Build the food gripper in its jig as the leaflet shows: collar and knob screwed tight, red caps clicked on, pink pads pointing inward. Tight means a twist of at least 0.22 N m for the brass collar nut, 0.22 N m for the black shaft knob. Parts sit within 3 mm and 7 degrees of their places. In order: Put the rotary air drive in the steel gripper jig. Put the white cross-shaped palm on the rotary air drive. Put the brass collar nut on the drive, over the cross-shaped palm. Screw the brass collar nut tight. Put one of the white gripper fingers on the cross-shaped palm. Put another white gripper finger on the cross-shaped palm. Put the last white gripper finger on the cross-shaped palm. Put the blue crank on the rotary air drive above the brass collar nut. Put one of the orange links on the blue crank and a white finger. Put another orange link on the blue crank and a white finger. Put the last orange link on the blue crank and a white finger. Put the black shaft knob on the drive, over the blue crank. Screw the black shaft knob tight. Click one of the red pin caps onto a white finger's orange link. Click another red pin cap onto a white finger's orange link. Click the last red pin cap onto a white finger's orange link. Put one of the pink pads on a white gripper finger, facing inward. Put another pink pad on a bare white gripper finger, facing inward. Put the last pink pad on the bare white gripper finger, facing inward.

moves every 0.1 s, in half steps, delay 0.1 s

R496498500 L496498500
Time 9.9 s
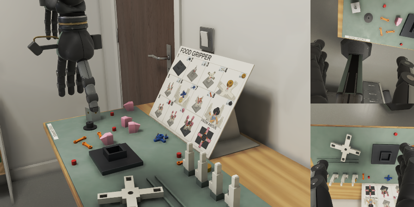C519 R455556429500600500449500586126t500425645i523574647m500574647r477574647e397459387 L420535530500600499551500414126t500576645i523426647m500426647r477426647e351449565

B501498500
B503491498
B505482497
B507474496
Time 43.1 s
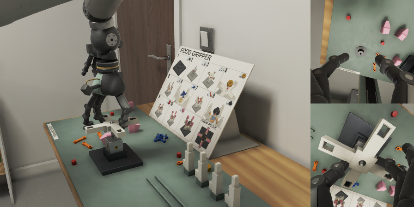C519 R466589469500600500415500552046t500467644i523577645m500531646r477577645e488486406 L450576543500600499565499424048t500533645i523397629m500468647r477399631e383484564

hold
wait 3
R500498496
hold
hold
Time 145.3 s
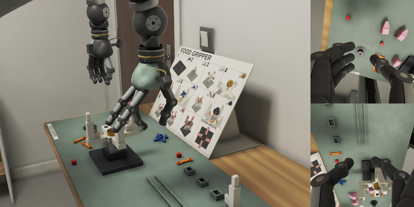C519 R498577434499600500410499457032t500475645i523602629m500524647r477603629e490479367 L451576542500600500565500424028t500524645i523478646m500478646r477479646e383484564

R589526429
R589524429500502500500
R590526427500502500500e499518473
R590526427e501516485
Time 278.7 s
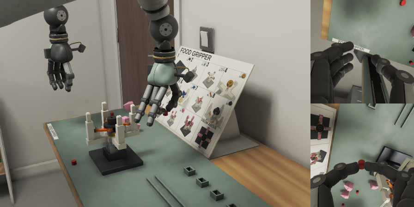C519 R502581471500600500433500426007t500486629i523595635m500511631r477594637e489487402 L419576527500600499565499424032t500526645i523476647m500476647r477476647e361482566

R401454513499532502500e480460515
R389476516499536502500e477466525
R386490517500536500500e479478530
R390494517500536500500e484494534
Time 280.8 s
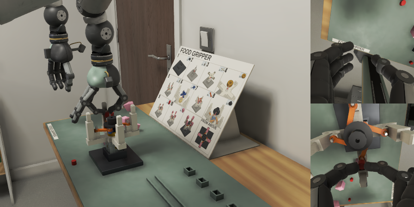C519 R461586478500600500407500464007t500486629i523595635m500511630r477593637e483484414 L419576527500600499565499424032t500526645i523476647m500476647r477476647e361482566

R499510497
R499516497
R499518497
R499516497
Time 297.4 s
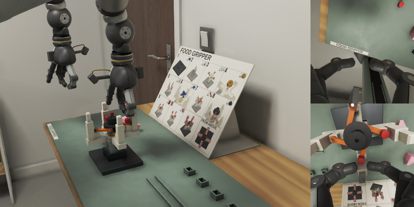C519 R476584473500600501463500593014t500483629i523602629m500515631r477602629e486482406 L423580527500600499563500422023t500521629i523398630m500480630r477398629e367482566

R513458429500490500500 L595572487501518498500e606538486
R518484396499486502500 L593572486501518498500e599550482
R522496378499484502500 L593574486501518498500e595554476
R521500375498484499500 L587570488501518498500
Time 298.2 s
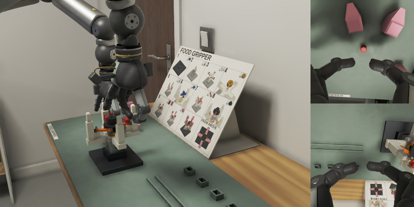C519 R484575432500600501446499584014t500483629i523602629m500515631r477602629e488475364 L459608523500600499543499410023t500521629i523398630m500480630r477398629e405497556

R520500383498486499500e468520390 L498500499
R520500392498486499500e465526400
R514500418498490499500e470522426
R508500451498494499500
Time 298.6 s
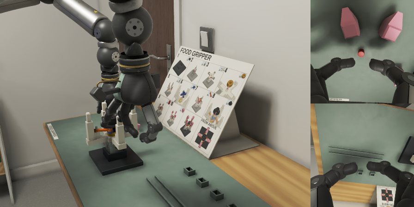C519 R488576407500600501437499577014t500483629i523602629m500515631r477602629e480479337 L460609522501600499543499409023t500521629i523398630m500480630r477398629e406498556

R504498478
R500498496 L496500503
R497498501
hold
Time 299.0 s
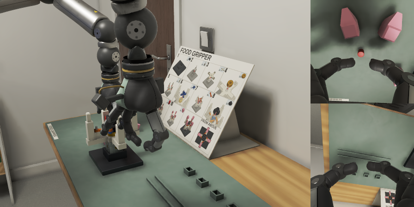C519 R490576400500600501435499576014t500483629i523602629m500515631r477602629e477482331 L460610522501600499543499410023t500521629i523398630m500480630r477398629e406498556

hold
hold
hold
L497498501
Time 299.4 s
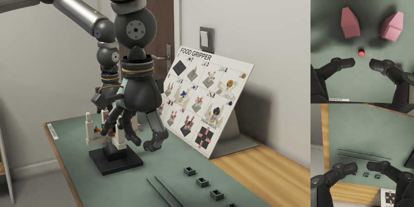C519 R490576400500600500435500576014t500483629i523602629m500515631r477602629e477481331 L459610523501600499543499410023t500521629i523398630m500480630r477398629e406498556

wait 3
L496514503502500501500
L496530505
L496532505
L496526503
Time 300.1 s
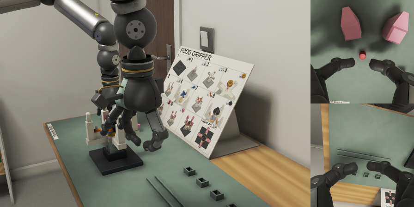C519 R489576400500600500435500576014t500483629i523602629m500515631r477602629e477481331 L459613523500600500543500410023t500521629i523398630m500480630r477398629e406500556

R497496501 L497514501
L496504498500500500500
L496498498
Lt500498500m500502500
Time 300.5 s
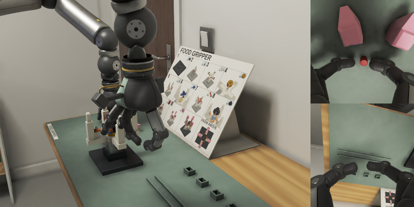C519 R490575400500600500435500576014t500483629i523602629m500515631r477602629e477481331 L459617524500600500543500410023t500521629i523398630m500480630r477398629e407502556

Lt500495500m500505500
hold
Lt500496500m500505500
Lt500497500m500505500
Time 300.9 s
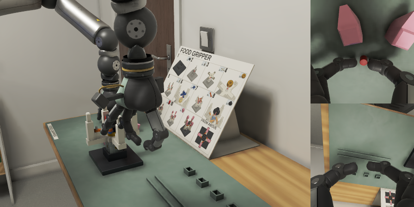C519 R490575400500600500435500576014t500483629i523602629m500515631r477602629e477481331 L459617523500600500543500410015t500517629i523398630m500484631r477398629e407502556

Lt500497500m500505500
Lt500497500m500505500
Lt500501500m500501500
Lt500496497i500501500m500509495r500502502
Lt500490493i500504503m500517489r500505505
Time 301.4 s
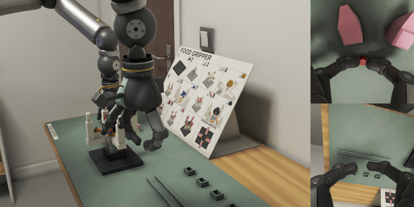C519 R490575400500600500435500576014t500483629i523602629m500515631r477602629e477481331 L459616523500600500543500410009t500515630i523398630m500488631r477398629e407502556

Lt500486491i500506505m500521485r500506505
Lt500488492i500506505m500519486r500506505
Lt500486491i500504503m500522485r500506505
Lt500485491i500503502r500507505
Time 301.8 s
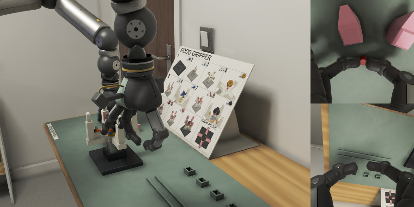C519 R490575400500600500435500576014t500483629i523602629m500515631r477602629e477481331 L459617523500600500543500410008t500515629i523406637m500489630r477403634e407502556

Li500503502
L498496499i500503502r500506504
L498478499i500504502m500523484r500506504
L498454495498500499500r500506504
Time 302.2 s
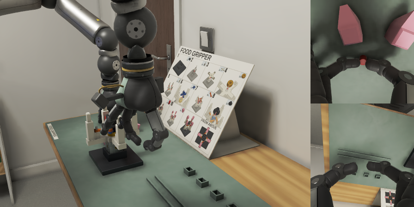C519 R490575400500600500435500576014t500483629i523602629m500515631r477602629e477481331 L459616523500600500543500410008t500514629i523410639m500489631r477410639e407502556

L497430474i500503502
L494416451500498500500i500505503r500502501
L497410437
L496408429500498500500i500502501e516448475
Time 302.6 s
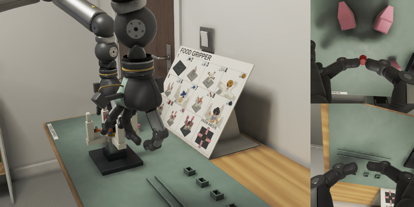C519 R489575400500600500435500576014t500483629i523602629m500515631r477602629e477481331 L458603518501600499543499410007t500514629i523414642m500489631r477416643e405494556

L496404428i500501500r500501500e515442472
L496406425e517444468
L494416420499498502500i500502501m500523483r500502501e521450464
L493428411i500503501r500503501
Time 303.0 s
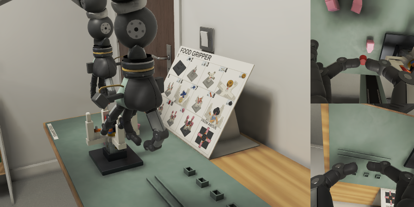C519 R490575400500600500435500576014t500483629i523602629m500515631r477602629e477481331 L458582502501600499544499410007t500514629i523417643m500489631r477417643e408482550

L493454397500498500500
L491482392500496500500
L492494390i500503501r500503501
L492500404
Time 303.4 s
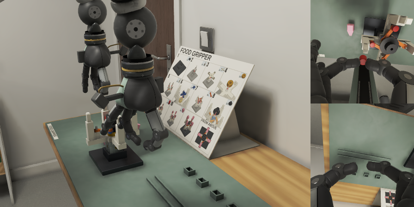C519 R489575400500600500435500576014t500483629i523602629m500515631r477602629e477481332 L456572480500600500546500411007t500514629i523420644m500489631r477420644e417476538

L493514430
L494526462498498499500
L495536487
R496498503 L498538499498500499500e512522499
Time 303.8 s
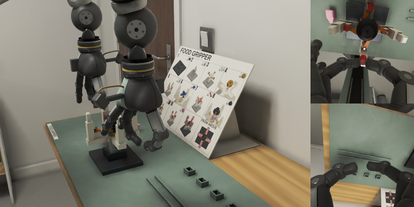C519 R490576400500600500435500576014t500483629i523602629m500515631r477602629e477481332 L455575464500600500547500412007t500514629i523422645m500489631r477422645e427478528

L497536501e510518498
L496532500
L497520501
L497506501
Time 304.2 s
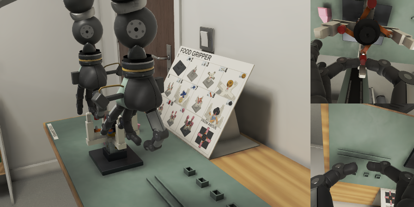C519 R490576400500600500435500576014t500483629i523602629m500515631r477602629e477481332 L455583464500600499547499412007t500514629i523422645m500489631r477422645e429482527

L497500501
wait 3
L497500501
L496500503
hold
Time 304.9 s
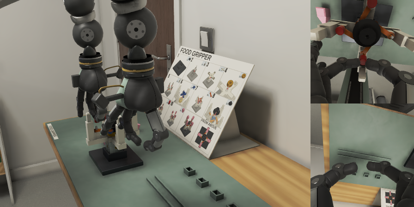C519 R490576400500600500435500576014t500483629i523602629m500515631r477602629e477481331 L455584464500600499547499412007t500514629i523422645m500489631r477422645e429483527

hold
hold
L495504497495500506500
L494508495490500513500
L496508498493500510500
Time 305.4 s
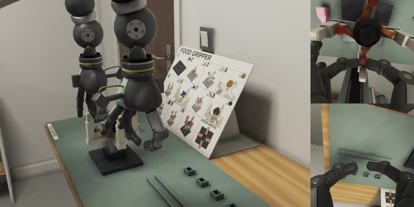C519 R490576400500600500435500576014t500483629i523602629m500515631r477602629e477481331 L455585464498600498547499412007t500514629i523422645m500489631r477422645e429484528

L497508501
L496510500
L496514500
L497518501
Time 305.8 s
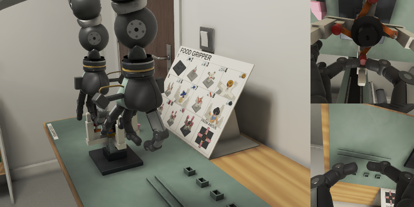C519 R490576400500600500435500576014t500483629i523602629m500515631r477602629e477481331 L455587463494600495547498412007t500514629i523422645m500489631r477422645e430486529

L497516501
L497510501
hold
hold
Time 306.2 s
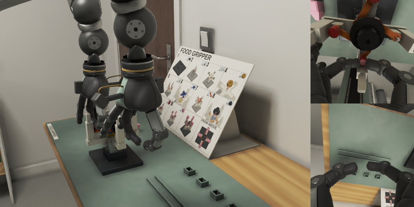C519 R489575400500600500435500576014t500483629i523602629m500515631r477602629e477481332 L454590463494600495547498412008t500514629i523422645m500489630r477422645e430488528

hold
L497500501
L497494501
L497490501
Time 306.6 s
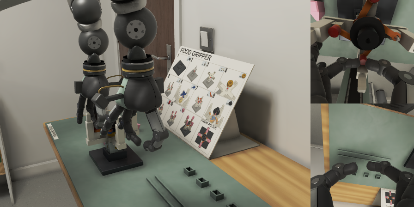C519 R490576400500600500435500576014t500483629i523602629m500515631r477602629e477481332 L455589463494600495547498412007t500514629i523422645m500489631r477422645e430488528

L497488501
L496490500
hold
hold
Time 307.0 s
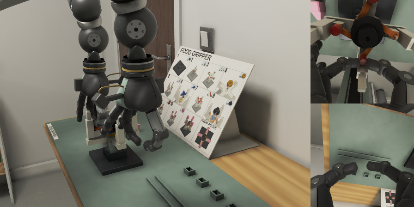C519 R490576400500600500435500576014t500483629i523602629m500515631r477602629e477481331 L455588463494600495547498412007t500514629i523422645m500489631r477422645e430487529

L497502501497502501500
L497506501t500489493m500518488
Lt500496498m500507497
Lt500501500m500500501
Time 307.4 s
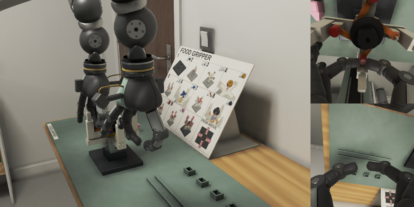C519 R490575400500600500435500576014t500483629i523602629m500515631r477602629e477481331 L455589463493600494546498411007t500515629i523422645m500489631r477422645e430488529

L497500501m500499500
Lt500501500
Lt500502500m500498500
Lt500504500m500496500
Lt500503500m500497500
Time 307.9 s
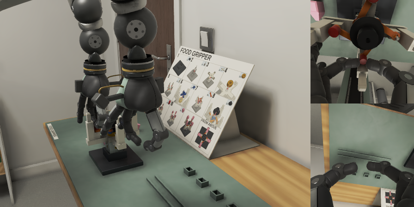C519 R490576400500600500435500576014t500483629i523602629m500515631r477602629e477481331 L455589463493600494546497411010t500516629i523422645m500488631r477422645e430488529

Li500493497m500497500r500493497
Lt500499500i500484491r500485492
Li500483491r500483491
Li500485490r500485490
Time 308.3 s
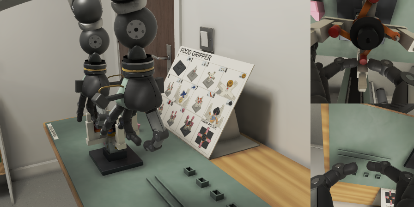C519 R490576400500600500435500576014t500483629i523602629m500515631r477602629e477481331 L455589463493600494546497411015t500518629i523413641m500485631r477413641e430488529

Li500489492r500489491
Lr500492494
Li500493494
L497494501i500496496
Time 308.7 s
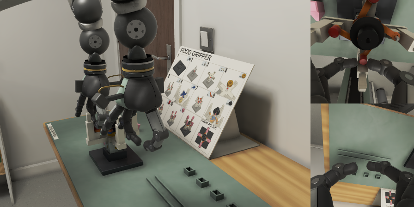C519 R490576400500600500435500576014t500483629i523602629m500515631r477602629e477481331 L455589463493600494546497411014t500517629i523401632m500485631r477399631e430488529

L497474501r500499499
L497452501
L496444505500498500500i500499499
L497446512502496501500t500502500m500499500
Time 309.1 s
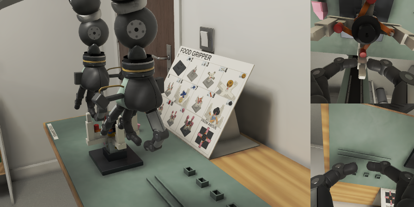C519 R490576400500600500435500576014t500483629i523602629m500515631r477602629e477481331 L455582464493600494546497411014t500517629i523398629m500485631r477398629e428485530

L497462525503488499500t500504500m500496500
L497478543504480497500
L495490571504470495500e460488543
L494496597506460496500e446480550
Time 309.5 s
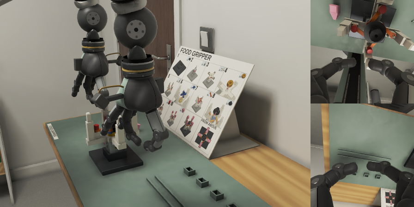C519 R490576400500600500435500576014t500483629i523602629m500515631r477602629e477481331 L455575471495600495556499417020t500520629i523397629m500482631r477398629e424480534

L492502611506452496500e437482554
L493510618506446496500e436500561
L494530616504448497500e443524560
L496548617503448499500
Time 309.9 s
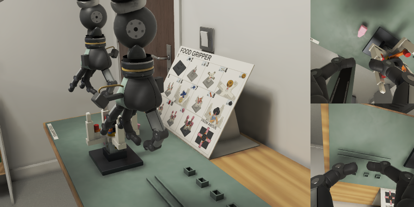C519 R489575400500600500435500576014t500483629i523602629m500515631r477602629e477481331 L454577495499600498583499444022t500521629i523397629m500481631r477398629e410477546

L494556612502450501500
L495556610502450501500
L494556612502450501500
L494554612503450499500
